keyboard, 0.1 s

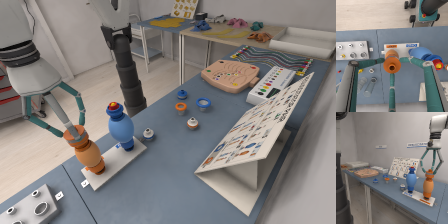R -280 315 290, 0 100 1, 97 0 24, 52, tips 0 -32 199, 28 16 199, -28 17 199. Base. Camera 540, -4 67 74, 100 6 0

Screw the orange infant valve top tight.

> d2 r13 w5 q2 z6 thumb 0 -1 0
